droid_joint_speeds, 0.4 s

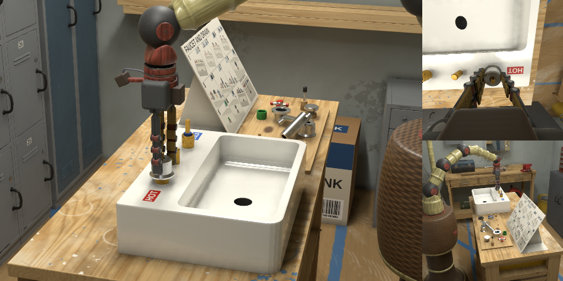R joints -58 40 16 59 0 66 -146, 429 638 1026, 0 -1 -100, -41 91 -1, 40. Torso joints 246. Base. Camera -469 1630 1606, 57 -73 -37, -79 -62 2

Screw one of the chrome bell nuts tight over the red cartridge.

[0.00, 0.02, 0.02, 0.00, 0.00, -0.04, 0.00, 0.73, 0.000, 0.000, 0.000, 0.000]
